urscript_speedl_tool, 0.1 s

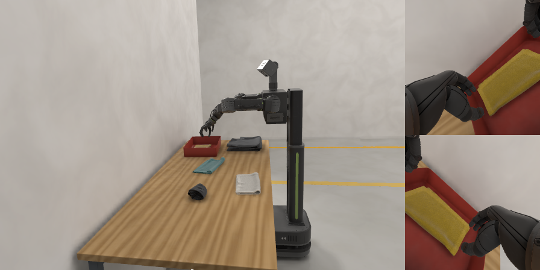R 29 519 2444, -3 100 0, -99 -3 16, 35, tips 12 16 104, 18 64 105, 3 64 105, -11 64 102, -24 65 92. L -2 519 2259, -3 100 0, 99 3 -16, 35, tips 12 -15 104, 18 -63 105, 3 -64 105, -11 -64 102, -23 -66 92. Base. Camera 676, -1 22 98, 100 6 0

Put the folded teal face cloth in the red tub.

speedl(in_tool([-0.014, 0.001, 0.003, 0.00, 0.00, 0.00]), a=5) # right
rq_move(142) # right
set_thumb([0.000, 0.000, 0.000]) # right
set_index([0.000, 0.000, 0.000]) # right
set_middle([0.000, 0.000, 0.000]) # right
set_ring([0.000, 0.000, 0.000]) # right
set_little([0.000, 0.000, 0.000]) # right
speedl(in_tool([0.014, -0.001, 0.000, 0.00, 0.00, 0.00]), a=5) # left
rq_move(142) # left
set_thumb([0.000, 0.000, 0.000]) # left
set_index([0.000, 0.000, 0.000]) # left
set_middle([0.000, 0.000, 0.000]) # left
set_ring([0.000, 0.000, 0.000]) # left
set_little([0.000, 0.000, 0.000]) # left
set_base([-0.009, 0.050, 0.00])
